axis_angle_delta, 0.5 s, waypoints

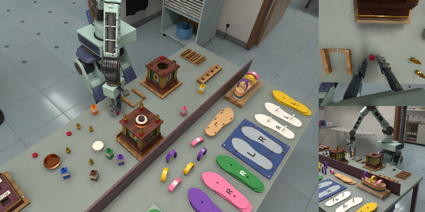R 378 -245 823, 0 0 -100, 29 -96 0, 37. Base. Camera 1030 -713 1746, -41 52 -75, 73 68 6

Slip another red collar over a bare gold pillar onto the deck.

position: 0.0 0.1 -2.0; rotation: -0.01 -0.03 1.00 0.8
base: 0.0 0.0 0.0
